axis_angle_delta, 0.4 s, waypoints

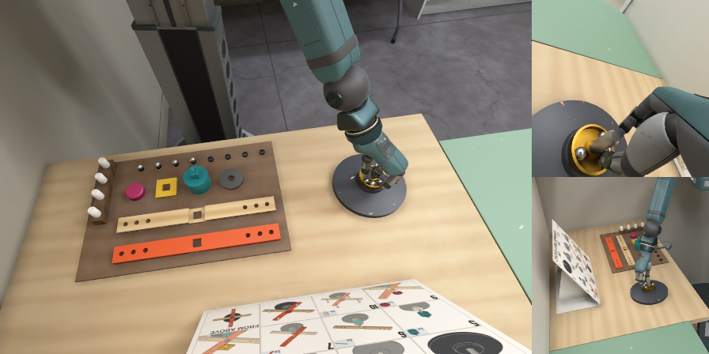R 440 579 61, 0 0 -100, 57 82 0, 12, tips 15 27 124, 15 65 126, 7 43 67. Base. Camera 774 392 605, -51 -9 -86, -9 99 -5

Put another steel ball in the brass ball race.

position: -0.2 -1.9 1.3; gripper: 1.3; thumb: 0.0 0.0 0.0; index: 0.0 0.2 0.0; middle: -0.1 0.0 0.7
base: 0.0 0.0 0.0
